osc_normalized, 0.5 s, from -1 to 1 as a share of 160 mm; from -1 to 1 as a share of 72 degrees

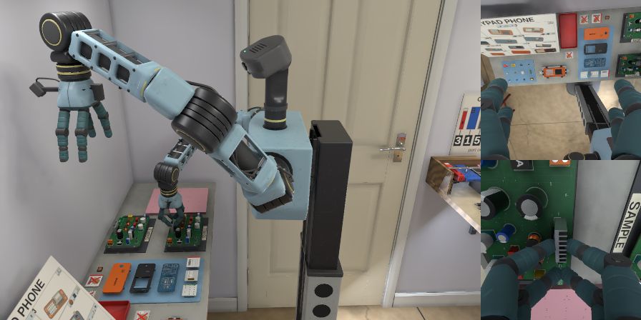R 415 -168 42, 2 -19 -98, 100 8 1, 7, tips 19 -11 131, 19 12 131, -19 6 130, -19 -6 130. L 454 297 534, 0 0 -100, 0 -100 0, 112, tips 19 66 131, 19 -66 131, -19 -66 131, -19 66 131. Base. Camera 103 998 813, 4 -91 -41, -100 -5 0

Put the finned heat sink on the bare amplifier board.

[0.002, 0.000, 0.019, 0.000, 0.000, 0.000, 0.66, 0.000, -0.104, 0.025, 0.000, 0.134, 0.040, 0.000, 0.136, 0.040, 0.000, -0.136, 0.040, 0.000, 0.000, 0.000, 0.000, 0.000, 0.000, -1.00, 0.000, 0.000, 0.000, 0.000, 0.000, 0.000, 0.000, 0.000, 0.000, 0.000, 0.000, 0.000, 0.000, 0.000, 0.000]
